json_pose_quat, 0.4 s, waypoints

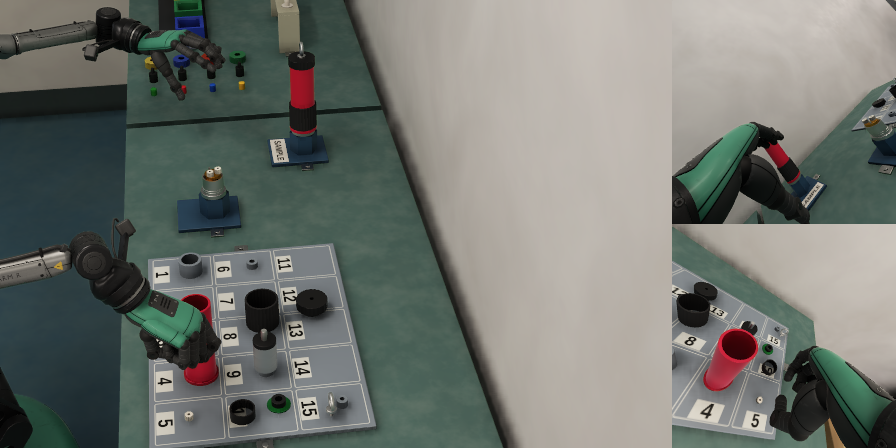R 282 -522 105, 0 1 -100, 81 -58 -1, 11, tips 18 28 107, 18 66 108, 6 43 74, -10 40 66, -21 39 59. L 620 165 154, 39 -60 -70, -39 59 -71, 96, tips 15 12 123, 21 -106 124, 4 -106 125, -12 -107 122, -28 -104 102. Base. Camera -124 -1665 1184, 41 71 -58, 86 -50 0
{"right": {"position": [0.282, -0.522, 0.105], "rotation": [0.003, -0.890, -0.457, 0.001], "gripper": 0.011, "thumb": [0.018, 0.028, 0.107], "index": [0.018, 0.066, 0.108], "middle": [0.006, 0.043, 0.074], "ring": [-0.010, 0.040, 0.066], "little": [-0.021, 0.039, 0.059]}, "left": {"position": [0.620, 0.165, 0.154], "rotation": [0.109, -0.265, 0.884, -0.370], "gripper": 0.096, "thumb": [0.015, 0.012, 0.123], "index": [0.021, -0.106, 0.124], "middle": [0.004, -0.106, 0.125], "ring": [-0.012, -0.107, 0.122], "little": [-0.028, -0.104, 0.102]}, "base": [0.000, 0.000, 0.000]}

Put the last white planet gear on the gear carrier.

{"right": {"position": [0.281, -0.531, -0.001], "rotation": [0.002, -0.896, -0.444, 0.002], "ring": [-0.010, 0.040, 0.065]}}
